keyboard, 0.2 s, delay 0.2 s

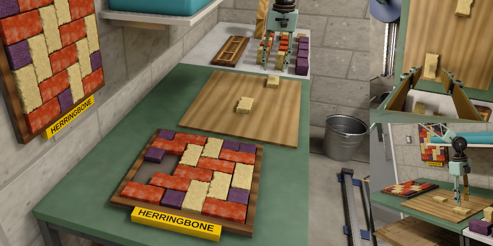R 409 523 1367, 0 100 -1, -96 0 28, 66. Base. Camera 622, 0 52 85, 100 -1 0

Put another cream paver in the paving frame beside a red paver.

> f6 w1
